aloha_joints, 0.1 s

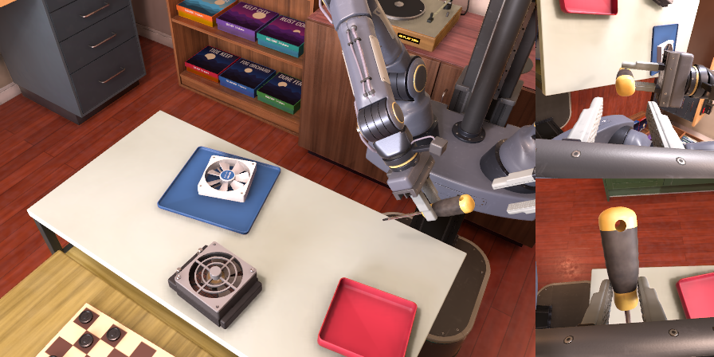R joints 7 27 31 107 8 43 -75, 421 11 195, 0 65 -76, 100 0 0, 29. L joints 1 10 0 98 28 74 -10, 418 124 296, 0 -73 -68, 0 -68 73, 50. Torso joints 499. Base. Camera 1164 60 963, -60 -36 -72, -51 86 0
[0.010, 0.178, -0.009, 1.714, 0.495, 1.291, -0.170, 0.46, 0.119, 0.473, 0.534, 1.859, 0.139, 0.746, -1.313, 0.26, 0.499, 0.000, 0.000, 0.000]

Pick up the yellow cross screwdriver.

[-0.008, 0.201, 0.004, 1.755, 0.504, 1.222, -0.175, 0.46, 0.119, 0.473, 0.534, 1.858, 0.139, 0.748, -1.314, 0.11, 0.499, 0.000, 0.000, 0.000]
